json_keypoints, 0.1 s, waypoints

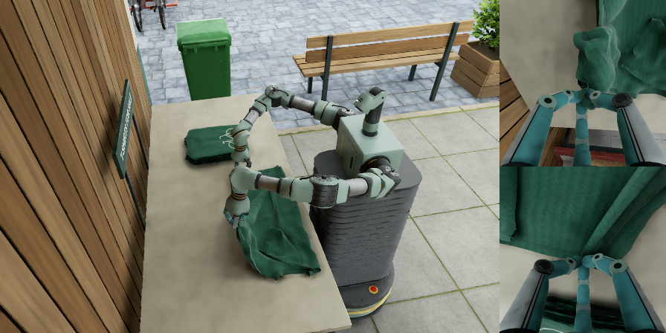R 552 -263 834, 3 0 -100, 98 -17 3, 0, tips 0 -9 144, 8 3 143, -4 4 143. L 641 228 1006, 17 0 -99, -92 -36 -16, 1, tips 0 10 144, 5 -5 143, -5 -5 143. Base. Camera 700 1183 2117, -10 -75 -65, -99 17 -4
{"right": {"points": [548.3, -262.7, 953.7, 542.5, -261.4, 833.4, 562.2, -264.9, 834.1], "thumb": [0.0, -9.0, 143.7], "index": [7.8, 3.2, 143.4], "middle": [-3.6, 3.5, 142.5]}, "left": {"points": [621.0, 228.4, 1124.4, 631.9, 224.4, 1004.5, 650.8, 231.8, 1007.8], "thumb": [0.0, 10.2, 144.3], "index": [5.2, -5.3, 143.3], "middle": [-5.1, -5.1, 143.1]}, "base": [0.0, 0.0, 0.000]}

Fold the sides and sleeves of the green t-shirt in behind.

{"right": {"points": [544.7, -263.6, 955.2, 528.9, -260.5, 834.6, 568.5, -267.5, 835.9], "thumb": [0.0, 10.6, 130.7], "index": [-18.5, -10.4, 121.4], "middle": [19.3, -11.3, 121.0]}, "left": {"points": [581.0, 230.8, 1138.0, 581.9, 223.2, 1016.6, 619.4, 237.9, 1022.7], "thumb": [0.0, -12.4, 129.6], "index": [-18.7, 11.0, 121.2], "middle": [18.7, 11.1, 122.0]}, "base": [0.8, 0.0, 0.000]}
